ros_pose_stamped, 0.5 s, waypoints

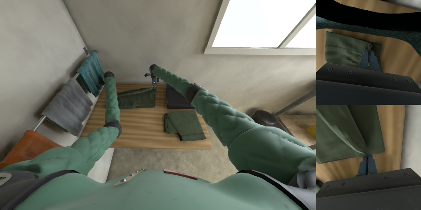R 978 37 838, -5 0 -100, 100 -1 -5, 4. L 878 472 828, -12 22 -97, 99 1 -13, 5. Base. Head 0 52. Camera 144 3 1605, 61 0 -79, 0 -100 0
right_pose: {position: {x: 0.9779, y: 0.0367, z: 0.8381}, orientation: {x: -0.709, y: -0.705, z: 0.016, w: 0.017}}
right_gripper: {position: 0.0039}
left_pose: {position: {x: 0.8781, y: 0.4721, z: 0.8277}, orientation: {x: -0.703, y: -0.699, z: -0.035, w: 0.124}}
left_gripper: {position: 0.0053}
base: {forward: 0.0000, left: 0.0000, turn_left: 0.000}
head: {pan: 0.000, tilt: 0.901}

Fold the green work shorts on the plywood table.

right_pose: {position: {x: 0.9816, y: 0.0362, z: 0.8288}, orientation: {x: -0.709, y: -0.705, z: 0.017, w: 0.017}}
right_gripper: {position: 0.0003}
left_pose: {position: {x: 0.8799, y: 0.4717, z: 0.8232}, orientation: {x: -0.704, y: -0.698, z: -0.030, w: 0.129}}
left_gripper: {position: 0.0066}
base: {forward: 0.0001, left: -0.0002, turn_left: 0.000}
